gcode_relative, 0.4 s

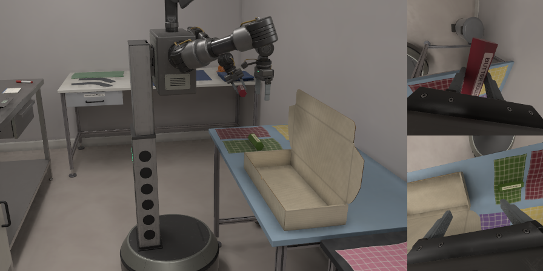R 408 -302 330, 0 0 -100, 0 100 0, 110. L 514 349 194, 45 -14 -88, 87 -17 47, 42. Base. Camera -221 -1989 776, 20 92 -34, 98 -21 -1

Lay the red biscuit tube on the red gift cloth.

T1 G91 G1 X8.3 Y9.4 Z-15.5 A0.0 B0.0 C5.5 S104.0
T2 G91 G1 X-1.8 Y-13.8 Z-7.7 A0.0 B0.0 C0.5 S38.0
